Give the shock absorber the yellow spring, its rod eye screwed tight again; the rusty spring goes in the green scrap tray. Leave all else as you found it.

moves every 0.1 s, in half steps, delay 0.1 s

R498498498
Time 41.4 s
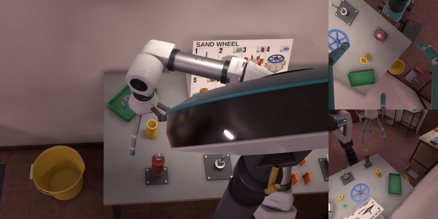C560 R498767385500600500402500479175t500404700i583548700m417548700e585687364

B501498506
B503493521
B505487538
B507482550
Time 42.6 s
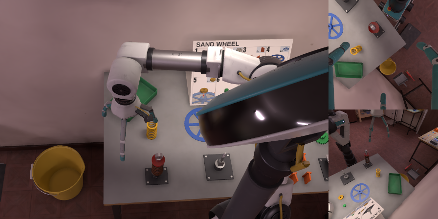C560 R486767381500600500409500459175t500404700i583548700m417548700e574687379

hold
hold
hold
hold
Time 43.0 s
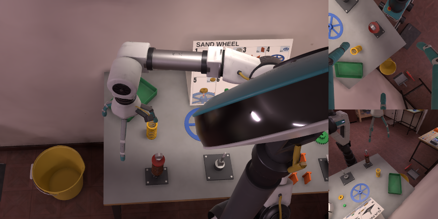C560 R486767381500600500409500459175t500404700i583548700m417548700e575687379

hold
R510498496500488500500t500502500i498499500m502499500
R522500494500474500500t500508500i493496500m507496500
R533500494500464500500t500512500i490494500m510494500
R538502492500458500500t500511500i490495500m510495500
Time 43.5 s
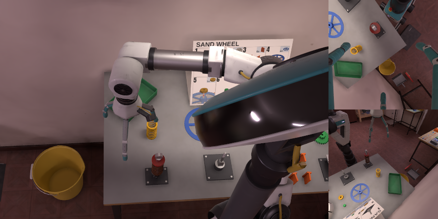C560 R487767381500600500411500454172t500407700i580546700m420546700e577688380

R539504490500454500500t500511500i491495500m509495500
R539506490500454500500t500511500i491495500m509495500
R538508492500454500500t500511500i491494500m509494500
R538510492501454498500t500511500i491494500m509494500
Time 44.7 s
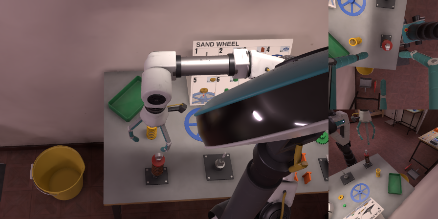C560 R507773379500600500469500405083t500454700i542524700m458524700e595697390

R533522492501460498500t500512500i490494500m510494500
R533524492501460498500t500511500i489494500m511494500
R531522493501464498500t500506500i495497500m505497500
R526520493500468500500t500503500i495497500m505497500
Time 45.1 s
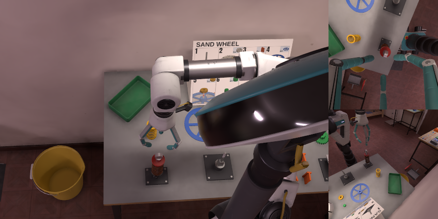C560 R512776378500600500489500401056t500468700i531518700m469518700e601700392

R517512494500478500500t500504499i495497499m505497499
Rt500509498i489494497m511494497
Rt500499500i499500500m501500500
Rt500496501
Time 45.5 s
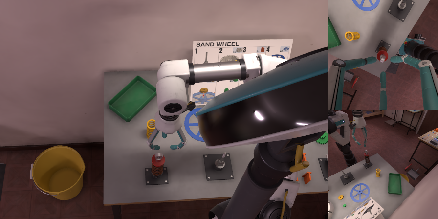C560 R517780377500600500507500400035t500476699i521512699m479512699e604703393

hold
Ri502501500m498501500
Rm499500500
hold
R498496495
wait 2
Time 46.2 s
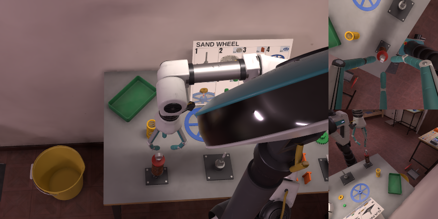C560 R517780377500600500507500400042t500473700i524514699m476514699e604703393

hold
hold
R494516493t500503499i498498499m503498499
R489534491t500507498i492495498m508495498
R481564488t500502500i498499500m502499500
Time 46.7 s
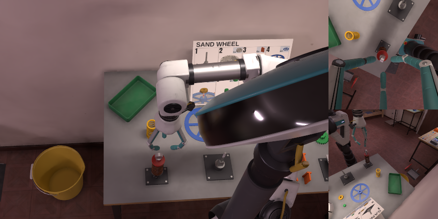C560 R516780377500600500507500400041t500473699i523514699m477513699e603703393

R475584488500498500500t500498501i502501501m498501501
R479588489e470524520
R487578490
R494562493
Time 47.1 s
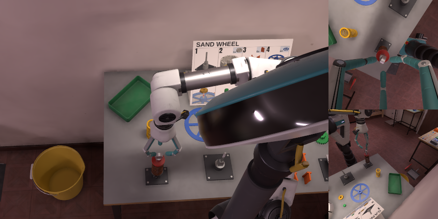C560 R513792375500600500507500400038t500475700i522513699m479512699e598706397

R498548495
R499530497
R499514497
hold
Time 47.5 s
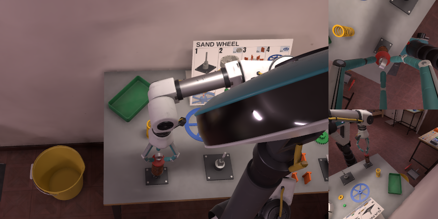C560 R512802375500600500508500400039t500474700i522513699m478513699e595709399

hold
hold
Rt500505500i496498500m504498500
hold
Rt500505500i496498500m504498500
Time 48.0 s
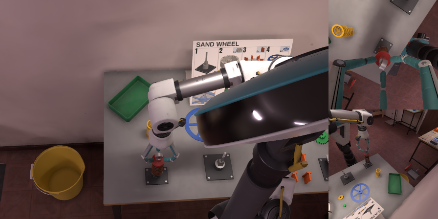C560 R512802375500600500508500400037t500475700i522512699m479512699e595709399

Rt500505500i496498500m504498500
Rt500505500i496498500m504498500
Rt500505500i496498500m504497500
Rt500505500i501500500m500499500
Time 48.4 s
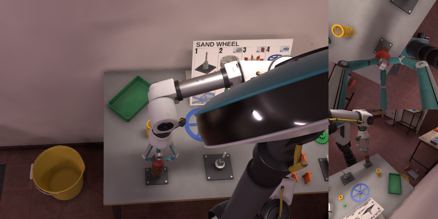C560 R512802375500600500508500400024t500483700i517510699m484510700e595709399

Rt500505500i501500500m499500500
Rt500505500
Rt500505500
Rt500507497i491494497m510494496
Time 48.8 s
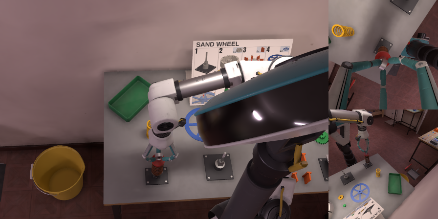C560 R512802375500600500508500400021t500489700i517510700m483510700e595709399

Rt500523489i470482486m532482485
Rt500538480i453472472m549472471
Rt500543476i456470470m544469470
Rt500544475i462469473m541470470
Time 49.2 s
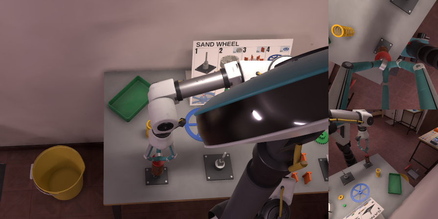C560 R512803375500600500508500400005t500493698i505509696m498508695e595709399

Rt500542477i458470470
R499496497502494501500
R499496497502482501500
R499496497502468501500
R499496497500454500500
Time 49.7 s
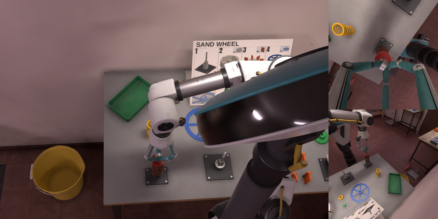C560 R513803375500600500513500401004t500493698i504509696m497508696e595710399

R497496497500442500500
R497496497502430501500i464471472
R495496496502416501500i465471472e501524513
R495496496502404501500
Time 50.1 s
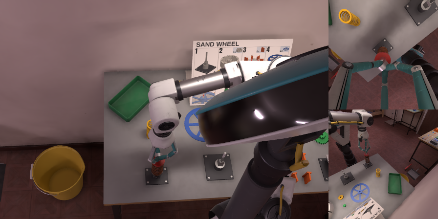C560 R513803375500600500545500411004t500493698i497508694m494508696e596713401

R495496496500392500500
R496496494500380500500e505538519
R496496494500372500500
R496496494502368501500
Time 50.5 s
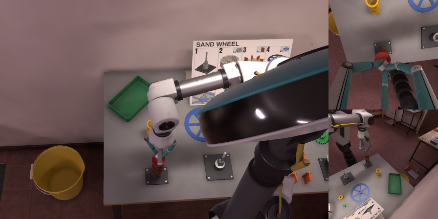C560 R513803375500600500588500453004t500493698i497508695m495508696e595718404

R497496492500366500500e504536517
R497496492500366500500
R497496492500366500500
R499496493500366500500e505538515
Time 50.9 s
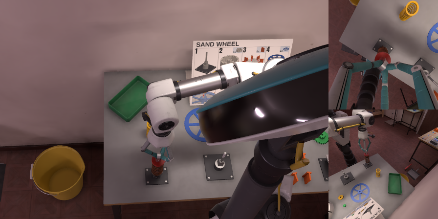C560 R513803376500600500597500526004t500493698i497508695m495508696e595723406

R499496493500366500500
R499496491500366500500e504534512
R499496491500366500500e506536513
R500496494500366500500e508534512
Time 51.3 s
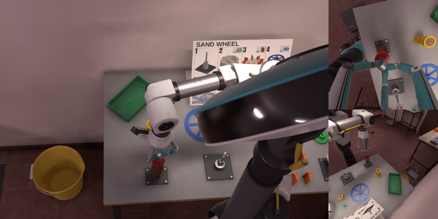C560 R512803376500600500552500585004t500493698i497508695m495508696e594729409

R500496494498366499500
R500496494498366499500e504534510
R502496494498366499500
R502496494500366500500e505530509
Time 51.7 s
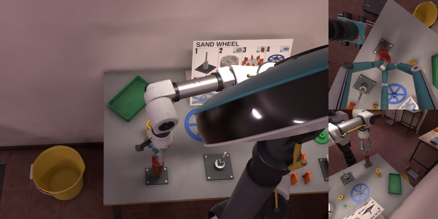C560 R512802375500600500478500598004t500493698i497508695m495508696e593734410

R502496494500368500500
R502496494500368500500
R502498496500368500500e500528506
R502498496500366500500
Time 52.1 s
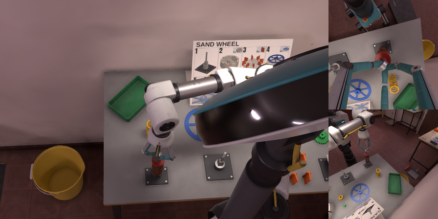C560 R512802375500600500417500556004t500493698i497508695m495508696e592739412

R502498496501390498500
R501498498501430498500
hold
hold
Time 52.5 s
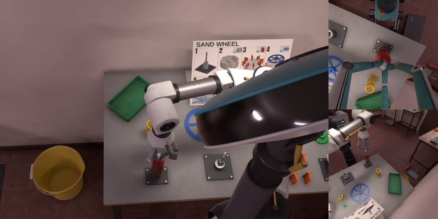C560 R512802375500600500400500502004t500493698i497508695m495508696e592742412

hold
hold
Rt500532484i473478480m534476479
Rt500511496i490492495m512491495
Rt500499500i501500500m500500501
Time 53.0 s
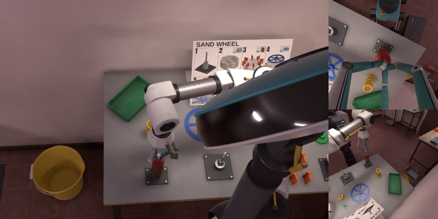C560 R512802375500600500400500500004t500493698i497508695m495508696e591743412

Ri501500500m499500500
Rt500498500i502500500m498500500
Rt500498500i501499500m499500499
Rt500493500i507501501m497502500
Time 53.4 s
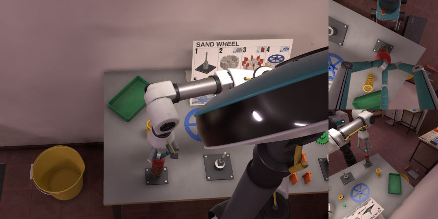C560 R512802375500600500400500500010t500491698i499511695m491510697e591743412

Rt500486501i514502503m491503501
Rt500487501i517503503
Rt500494501i517502503m494500501
Ri515499502m497500501
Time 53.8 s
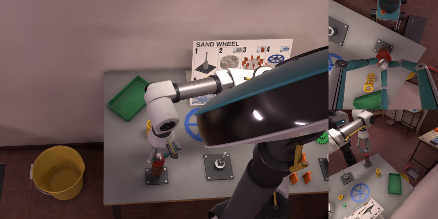C560 R512802375500600500400500500028t500477699i511514698m483512698e591743412

R500508496i506498501
R499516497i499498500m499500501
R499524497i496499500
R499524497500504500500
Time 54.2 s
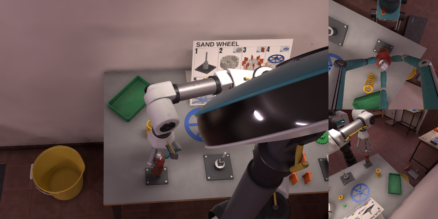C560 R513804375500600500400500500036t500477699i523513700m480512699e591743413

R499516497500528500500
R499508497500556500500e509496499
R497502497500590500500e512486498
R497498497500614500500
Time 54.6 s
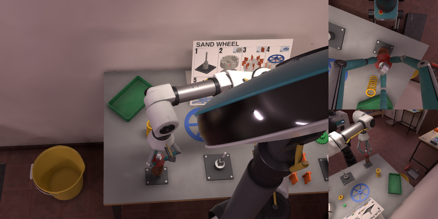C560 R513807375500600500401500513034t500477699i520512700m480512700e591745413

R499498497500628500500
R499496497500634500500e512478496
R499498497500634500500
R499498497500636500500e514470493
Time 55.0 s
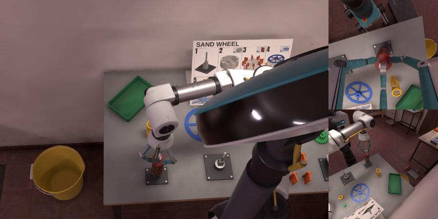C560 R512807375500600500425500566034t500477699i520512700m480512700e592741412

R499498497500636500500
R499498497500636500500
R499498497500636500500
R500498496500636500500e512474492
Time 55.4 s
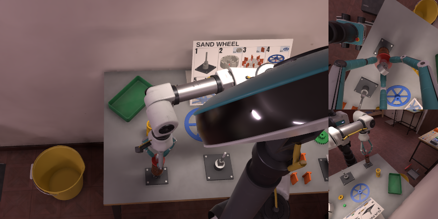C560 R512807375500600500502500600034t500477699i520512700m480512700e593736411

R500498496500636500500
R499498497502636501500
R499498497500636500500
R499498497500636500500e509468489
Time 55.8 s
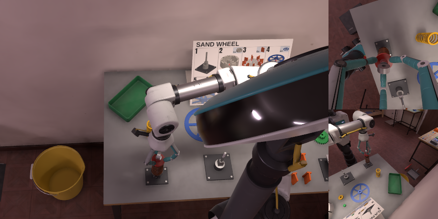C560 R512807375500600500572500569034t500477699i520512700m480512700e594732410

R499498497500638500500
R499498497500638500500
R499498497500636500500
R499498497500636500500e506466485
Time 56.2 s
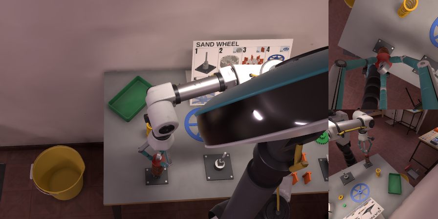C560 R512807375500600500600500498034t500477699i520512700m480512700e594727408

R499498497501636498500
R500498496501636498500
R500498496500636500500
R499498497500636500500e507466483
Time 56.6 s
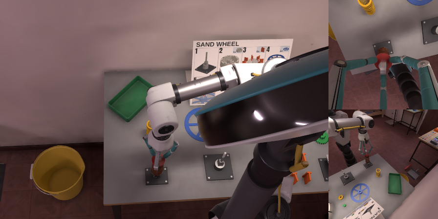C560 R512807375500600500570500428034t500477699i520512700m480512700e594721405

R499498497500636500500
R497498497500636500500
R497498497500636500500
R499498497500636500500e502458475
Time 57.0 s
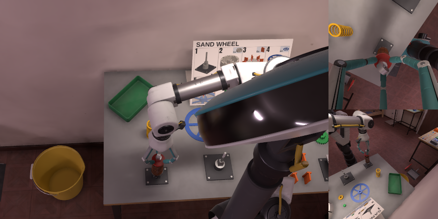C560 R512807375500600500499500400034t500477699i520512700m480512700e594715402

R499498497500636500500
R499498497500630500500
R499498497500594500500
hold
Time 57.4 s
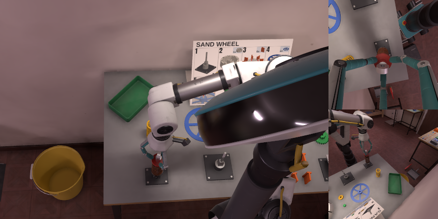C560 R512807375500600500436500423034t500477699i520512700m480512700e594707398

hold
hold
hold
hold
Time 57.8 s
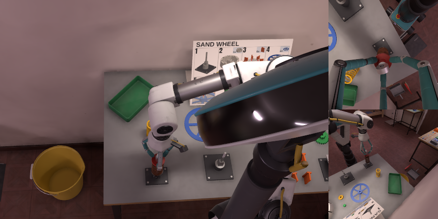C560 R512807375500600500415500447034t500477699i520512700m480512700e593706397

Rt500504500i496497500m504497500
hold
Rt500504500i496497500m505497500
R499498497500498500500t500504500i495498500m505497500
Rt500504500i495498500m505497500
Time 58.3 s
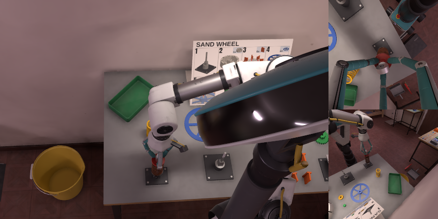C560 R512807375500600500415500447025t500481699i517509700m484509700e594706397

R499498497500494500500t500504500i495498500m505497500
R500498496500484500500t500499500i499499500m500500499
R500498496500470500500t500506498i492495497m509495496
R499498497500440500500t500512496i485491494m517491493
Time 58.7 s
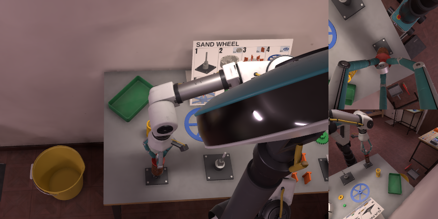C560 R512807375500600500418500442020t500483700i513508700m486508700e594706397

R499498497500412500500t500517494i480488491m523488491
R499498497500386500500t500514495i484489492m519491492e506536522
R499498497502372501500t500511496i487491494m516493494
R499498497502364501500t500510497
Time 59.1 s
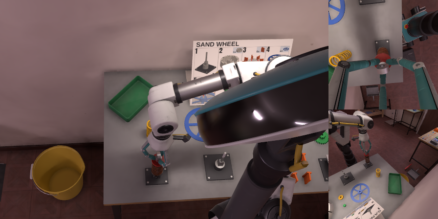C560 R512807375500600499449499414016t500485699i511508699m487506699e594711400

R500498496502360501500
R499498497501360498500
R499498497501360498500e502542520
R497498497500360500500
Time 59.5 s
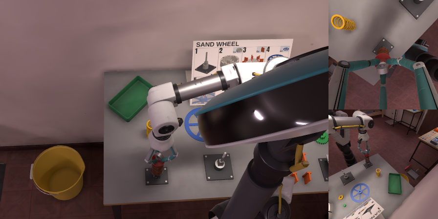C560 R513807375500600500534500406016t500485699i512507699m487507699e595717404

R497498497500360500500e504538517
R499498497500360500500t500511497i485490494m516492494
R497498497502360501500e505536515
R497498497500360500500i486490494m515492494
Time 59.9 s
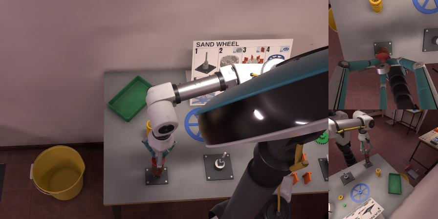C560 R513807375500600500591500459016t500485699i512507699m488507699e594724407

R498498495500360500500i485490494m516491494e506532513
R498498495500360500500t500512496i483488493m518490493
R500498496500360500500t500514495i481487491m520489492
R498498495500360500500t500515495i480486491m521488491e504536512
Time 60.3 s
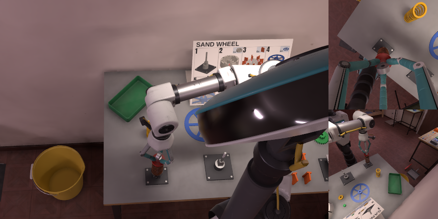C560 R513807375500600500593500537016t500485699i512508699m488507699e594729409

R498498495500360500500
R498498495500360500500e507528509
R500498496500360500500
R500498496500360500500
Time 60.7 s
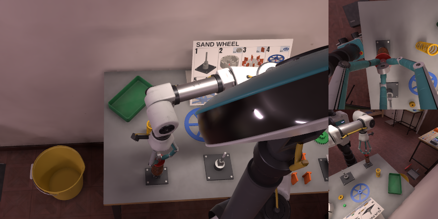C560 R512807375500600500538500593016t500486699i512508699m488507699e593734410

R500498496500358500500e505532509
R498498495500358500500
R500498496500360500500
R498498495500360500500e502526505
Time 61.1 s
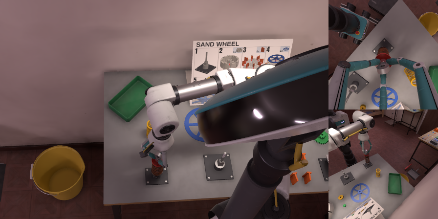C560 R512807375500600500459500591016t500486699i512508699m488507699e593739412

R500498496500360500500
R500498496501360498500
R500500496501368498500
R500500496501404498500
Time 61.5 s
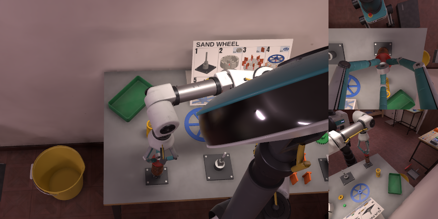C560 R512807375499600500410499543016t500486699i512508699m488507699e592743412

hold
R500498496500480500500
hold
hold
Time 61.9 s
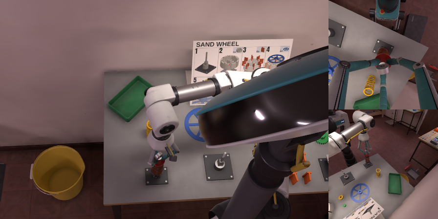C560 R512807375500600500400500503016t500485699i512507699m488507699e591746413

hold
R500498496500504500500t500507498i490493496m511494496
R500496496500510500500t500501500i500500501m501500500
R500496496500534500500t500499500i501500500m499500500e505492498
R499498497500560500500t500498500i501501500m499500500
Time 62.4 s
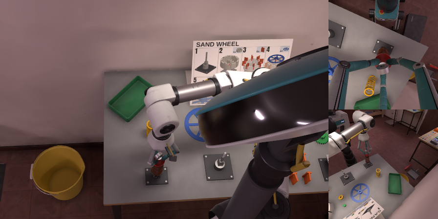C560 R512807375500600500400500506018t500485699i513508700m486508700e591746413

R499498497500594500500i502501499m499500499e510478496
R499498497500620500500t500498500m499500500
R499498497500636500500m499500500
R499498497500642500500m499500500
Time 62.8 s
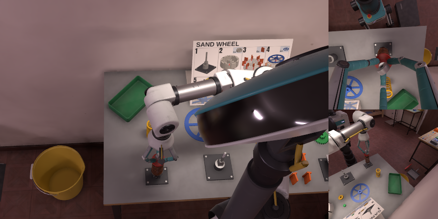C560 R513807375500600500417500556023t500482699i515509699m484509700e592742412

R499498497500644500500t500501500e511476494
R499498497500646500500t500501500i501501500
R499498497500646500500t500499500i502501500m499501500
R499498497500646500500e510470491
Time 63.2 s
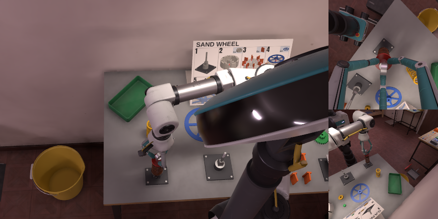C560 R512807375500600500486500599023t500483699i515510699m484509699e593738411

R499498497500646500500
R499496497500646500500
R499498497500646500500t500499500e512474492
R499498497500646500500
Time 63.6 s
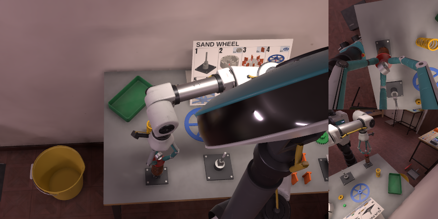C560 R512807375500600500564500577026t500481699i517510699m483510700e593733410

R499498497500646500500e511470489
R500498496500646500500
R499498497500646500500e510466487
R499498497500646500500
